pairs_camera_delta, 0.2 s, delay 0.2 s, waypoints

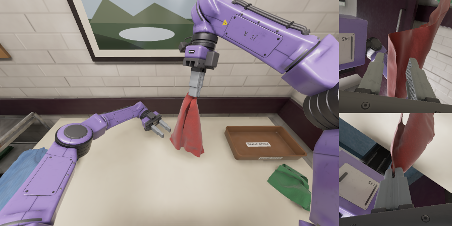R 78 -65 380, -12 93 35, 71 -17 68, 2. L -20 90 577, 72 51 -47, 70 -49 52, 36. Base. Head 0 43. Camera 687, 0 -73 -68

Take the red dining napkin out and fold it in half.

R: position x=-1 y=+1 z=-1 grip=+3 | L: position x=+14 y=+14 z=-12 rotation rx=+0.0 ry=-0.1 rz=-0.1 | base forward=+0 left=+0 turn_left=+0.1
